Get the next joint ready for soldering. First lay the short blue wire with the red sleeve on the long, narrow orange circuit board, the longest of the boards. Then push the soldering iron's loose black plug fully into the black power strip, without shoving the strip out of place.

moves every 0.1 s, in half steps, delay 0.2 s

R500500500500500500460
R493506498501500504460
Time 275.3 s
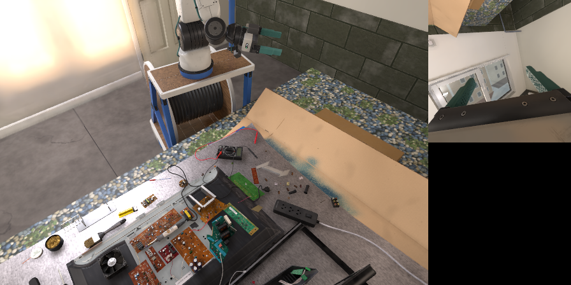C547 R554617473598516485515496599110

R483514492503502510460
R469526484503504518500
R454540476506504528500
R441550469507504533500
R436554466506506536500
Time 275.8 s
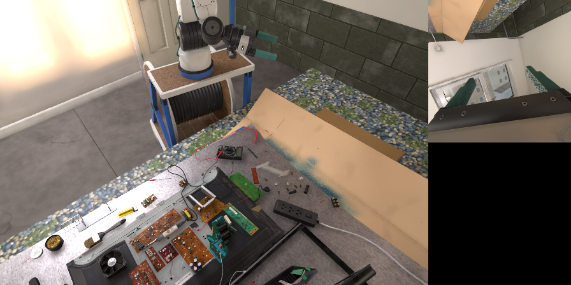C547 R547623469594529484518496598110

R435554466506506538500
R433556467507506540460
R430556466507504540462
R428556466506504538500
R428556466506504538500
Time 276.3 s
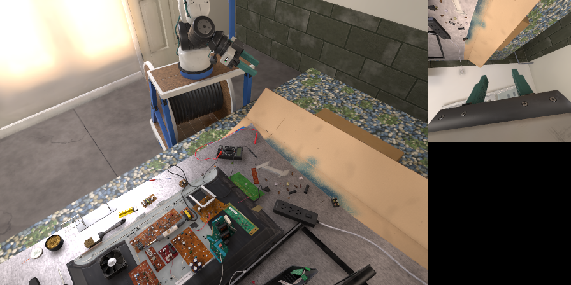C547 R529638460577561483524497597032

R428558466506504538500
R426556465504502538500
R422558466505502540500
R419558464507502540500
R419560462506500538500
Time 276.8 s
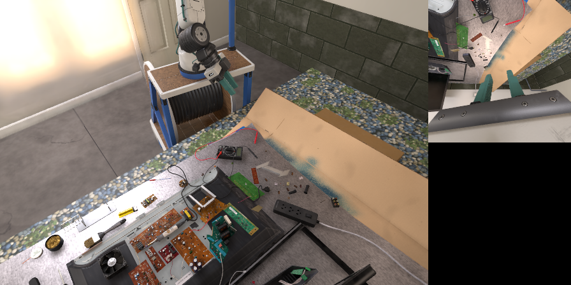C547 R508654450551585485527501596032

R416562461504498538500
R415562462505498540500
R415562462504498538500
R414562460504496536500
R414560460506494536500
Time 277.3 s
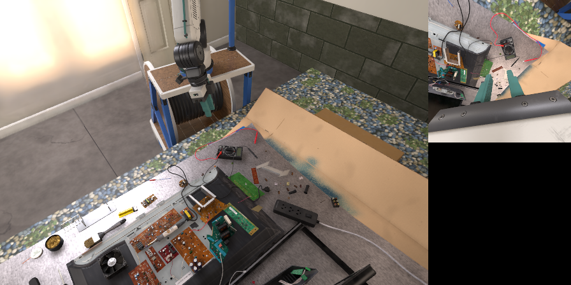C547 R484671439518598490524505597032

R414560460506494536500
R415562462505494534500
R415562463505492532500
R417564463505490532500
R419566462505490532500
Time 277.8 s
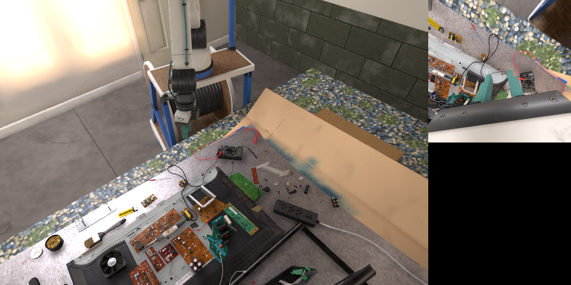C547 R460688428487599495516507598032

R419568464505488532500
R422570468504488530500
R427574469506486529500
R430578472506484529500
R438578478505484526500
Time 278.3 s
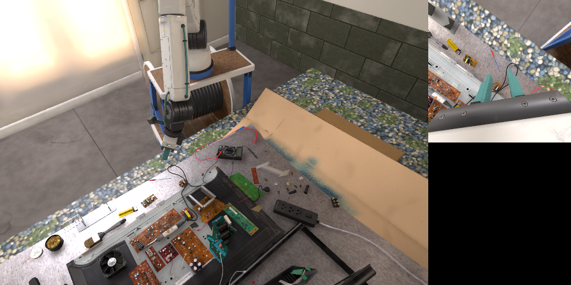C547 R436709417458591497501504600032

R448576483505484524500
R464560489503488520500
R480540495503492512500
R491522498502494506500
hold
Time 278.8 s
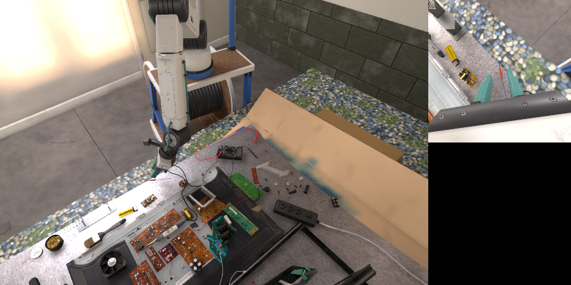C547 R426724414444583494490500600032

hold
hold
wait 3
R496508501
R494518500
R489528499
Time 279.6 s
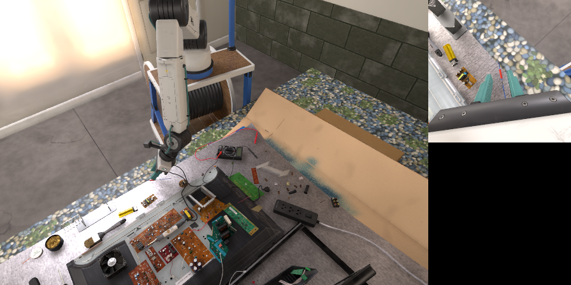C547 R425726414444582494489500599032

R487534497
R489530497
R493520498
R496510501
hold
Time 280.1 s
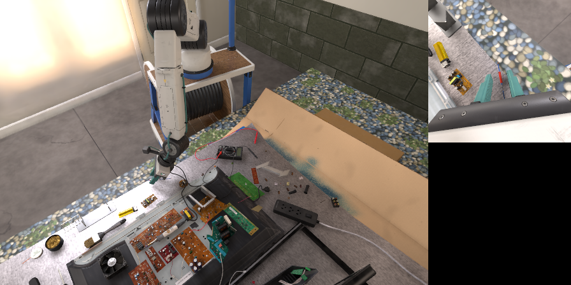C547 R423733413443582494489500599032

hold
R500498500500500500468
hold
R500500500
hold
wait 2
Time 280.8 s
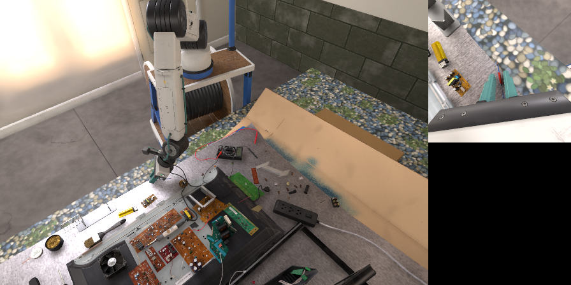C547 R422734414443582494489500599005

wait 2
R501488498
R501474496
R502452493
R503432489501496502500
R507418473500488500500
R512418453500480500500
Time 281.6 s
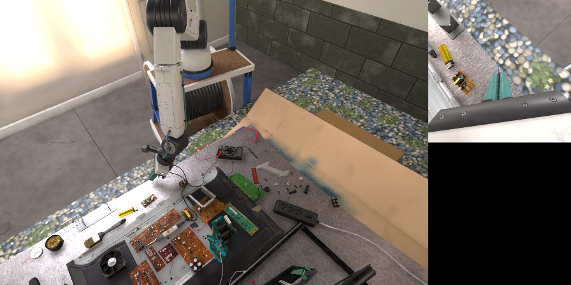C547 R423726412443582494489500599005

R519438428500472500500
R525462410500468500500
R526482399500466500500
R525494397500466500500
R527500397498466501500
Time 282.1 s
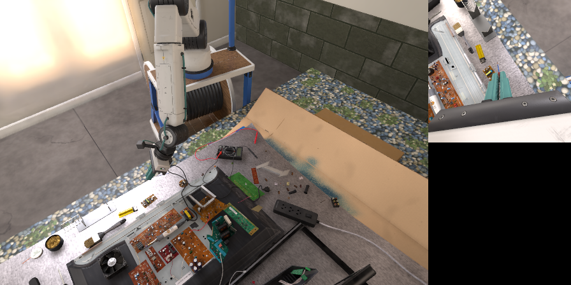C547 R428709394446582481466499594005

R529502396498466501500
R527506397500468500500
R526510401499472498500
R523526419498482499500
R516540439498490501500
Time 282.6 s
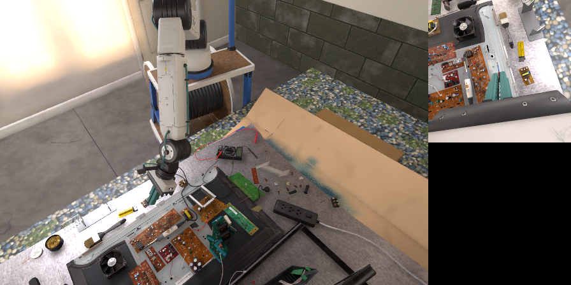C547 R435710366455582466439499579005

R509540464
R504528484
R501514496
hold
R500498500
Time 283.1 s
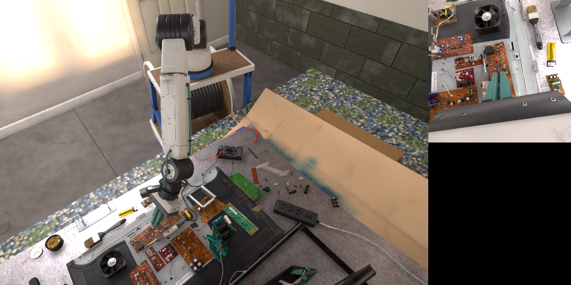C547 R439719354457582462433500574005

hold
R500500500
R500506500
R500510500
R500514500
R500514500
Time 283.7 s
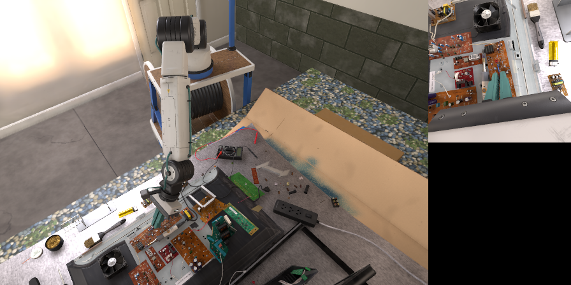C547 R439720354457582462433500575005

R500514500
R500512500500500500510
R500508500500500500509
hold
hold
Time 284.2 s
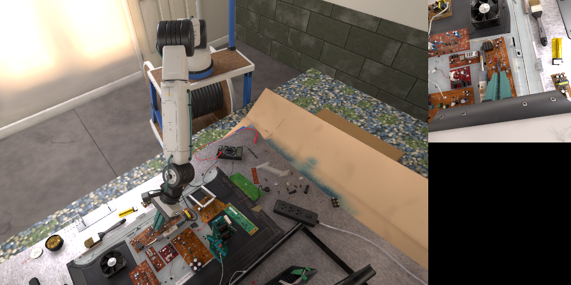C547 R439723354457582462433500575005

hold
hold
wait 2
R501486502
R503470503
R510446506
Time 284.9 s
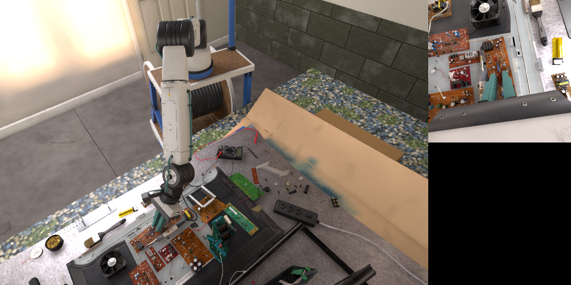C547 R439722354457582462433500575014

R520430511499500498500
R547428520500500492500
R574446527500500485535
R592472532502502479500
R604494537505504474500
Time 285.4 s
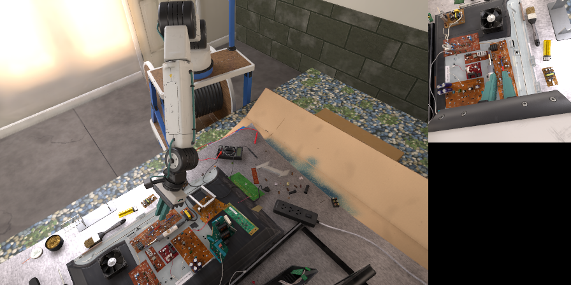C547 R451705359464585462434505575014

R606504539508504471500
R608506538512504468500
R608508538514506467500
R609508540516506469500
R609506542521506471500
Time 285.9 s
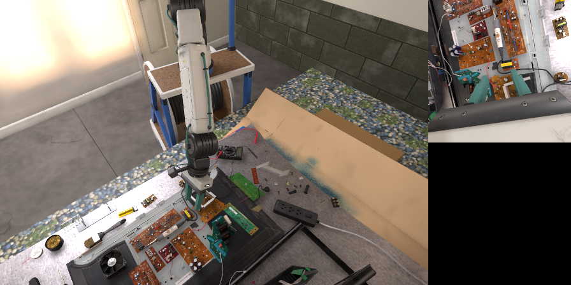C547 R478706369485594470440515578049

R607504543524506473500
R607506543524506475500
R607506543525508478500
R607504543526508480500
R606504543524508483500
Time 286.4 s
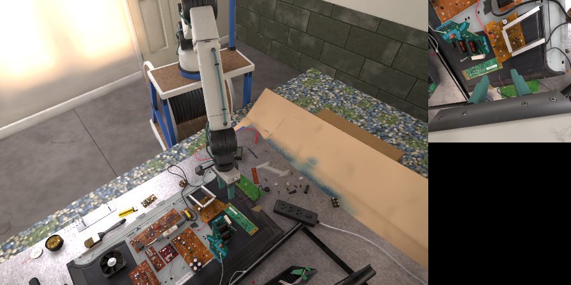C547 R508707381507599491448511585049

R601514542525508487500
R597528542524506489500
R580544534520506490500
R557554526517506493500
R531548516513504494500
